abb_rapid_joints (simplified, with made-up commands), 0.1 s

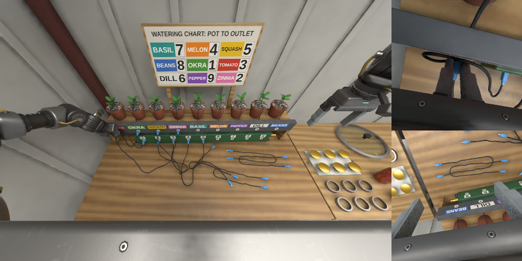R joints -25 132 17 114 -61 28 137, 428 -464 441, 0 0 -100, -1 100 0, 110. L joints 84 54 -118 80 -35 -10 -63, 607 485 146, 41 1 -91, 2 -100 0, 12. Torso joints 913. Base. Head 0 52. Camera 124 1 782, 62 0 -79, 0 -100 0
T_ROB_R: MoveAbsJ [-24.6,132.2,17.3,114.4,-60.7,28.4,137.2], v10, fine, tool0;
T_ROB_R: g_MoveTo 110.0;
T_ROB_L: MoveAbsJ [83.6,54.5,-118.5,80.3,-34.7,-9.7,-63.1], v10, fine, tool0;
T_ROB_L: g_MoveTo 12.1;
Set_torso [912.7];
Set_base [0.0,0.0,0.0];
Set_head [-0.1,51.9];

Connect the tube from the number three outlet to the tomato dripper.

T_ROB_R: MoveAbsJ [-24.7,132.3,17.4,114.3,-60.6,28.5,137.2], v20, fine, tool0;
T_ROB_L: MoveAbsJ [83.4,55.2,-118.3,81.4,-33.4,-11.0,-63.4], v50, fine, tool0;
T_ROB_L: g_MoveTo 27.1;
Set_base [0.2,0.0,-0.1];
